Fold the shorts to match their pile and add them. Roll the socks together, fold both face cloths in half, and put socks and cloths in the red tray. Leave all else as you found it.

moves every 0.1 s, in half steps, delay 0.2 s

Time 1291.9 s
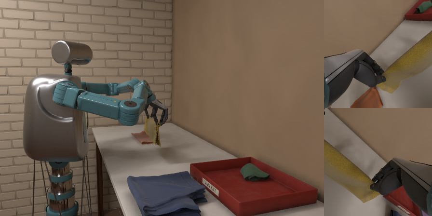C509 R499581610501600500596500527004t516529624i521548625m504547626e466555531 L484581663500600500404500473003t515471624i521453625m507454625e415543711

B503435505
B503433505
B503431505
B503431505
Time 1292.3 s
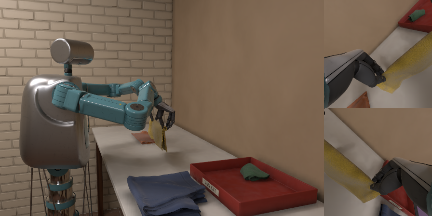C509 R508581585501600500596500528004t516529624i521548625m504547626e476555505 L492581638500600500404500472003t515471624i521453625m507454625e423543684

B503430505
B503431505
B503432505
B503434504
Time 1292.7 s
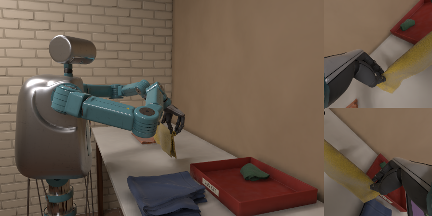C509 R519581554501600500595500530004t516529624i521548625m504547626e487555477 L502581607500600500405500470003t515471624i521453625m507454625e431543655

B503436504
B503440504
B503444504
B502448504
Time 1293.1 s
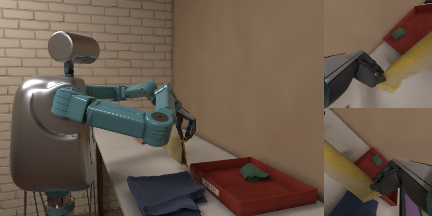C509 R528581531501600500595500531004t516529624i521548625m504547626e498555451 L510581584500600500405500469003t515471624i521453625m507454625e440543629

B502453504
B502458503
B501464502
B501471502
